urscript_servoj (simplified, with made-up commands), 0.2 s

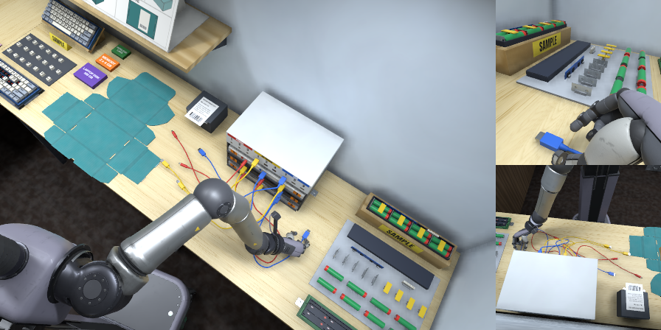R joints 101 25 -25 92 21 39 76, 433 -537 42, 66 -18 -73, -25 -97 2, 16, tips 12 19 104, 13 59 105, 5 36 62, -8 34 55. Torso joints 835. Base. Camera 81 -424 1130, 44 12 -89, 36 -93 5
servoj([1.7601, 0.4347, -0.4402, 1.6134, 0.3720, 0.6740, 1.3307])
rq_move(206)
set_thumb([0.012, 0.019, 0.104])
set_index([0.013, 0.059, 0.105])
set_middle([0.005, 0.036, 0.062])
set_ring([-0.008, 0.034, 0.055])
set_torso([0.835])
set_base([0.000, 0.000, 0.0000])

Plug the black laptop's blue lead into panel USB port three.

servoj([1.7541, 0.4508, -0.4227, 1.6167, 0.3649, 0.7004, 1.3502])
rq_move(205)
